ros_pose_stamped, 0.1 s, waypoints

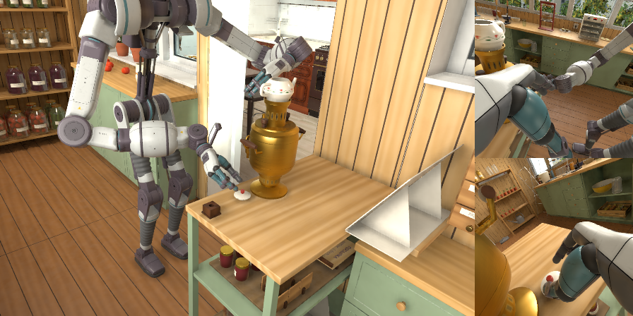R 616 -93 59, 72 39 -58, 48 -88 0, 27, tips 21 25 153, 22 91 155, 9 54 93. L 430 208 333, -57 -25 -78, -40 92 0, 119, tips 21 14 152, 34 -129 154, 9 -130 154. Base. Camera 1365 -955 708, -59 68 -43, 74 67 5
right_pose: {position: {x: 0.6162, y: -0.0926, z: 0.0587}, orientation: {x: -0.861, y: -0.220, z: -0.445, w: 0.113}}
right_gripper: {position: 0.0271}
right_thumb: {thumb_x: 0.0211, thumb_y: 0.0247, thumb_z: 0.1533}
right_index: {index_x: 0.0220, index_y: 0.0908, index_z: 0.1552}
right_middle: {middle_x: 0.0090, middle_y: 0.0537, middle_z: 0.0930}
left_pose: {position: {x: 0.4302, y: 0.2081, z: 0.3326}, orientation: {x: 0.192, y: -0.924, z: 0.067, w: 0.325}}
left_gripper: {position: 0.1190}
left_thumb: {thumb_x: 0.0211, thumb_y: 0.0142, thumb_z: 0.1517}
left_index: {index_x: 0.0341, index_y: -0.1293, index_z: 0.1538}
left_middle: {middle_x: 0.0089, middle_y: -0.1301, middle_z: 0.1544}
base: {forward: 0.0000, left: 0.0000, turn_left: 0.000}

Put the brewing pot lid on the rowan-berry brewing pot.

right_pose: {position: {x: 0.6217, y: -0.0877, z: 0.0499}, orientation: {x: -0.862, y: -0.213, z: -0.446, w: 0.111}}
right_gripper: {position: 0.0243}
right_thumb: {thumb_x: 0.0211, thumb_y: 0.0277, thumb_z: 0.1533}
right_index: {index_x: 0.0220, index_y: 0.0868, index_z: 0.1552}
right_middle: {middle_x: 0.0089, middle_y: 0.0535, middle_z: 0.0927}
left_pose: {position: {x: 0.4300, y: 0.2082, z: 0.3326}, orientation: {x: 0.189, y: -0.926, z: 0.063, w: 0.320}}
left_gripper: {position: 0.1186}
left_thumb: {thumb_x: 0.0212, thumb_y: 0.0143, thumb_z: 0.1516}
left_index: {index_x: 0.0341, index_y: -0.1289, index_z: 0.1538}
left_middle: {middle_x: 0.0088, middle_y: -0.1303, middle_z: 0.1544}
base: {forward: 0.0006, left: -0.0001, turn_left: 0.000}
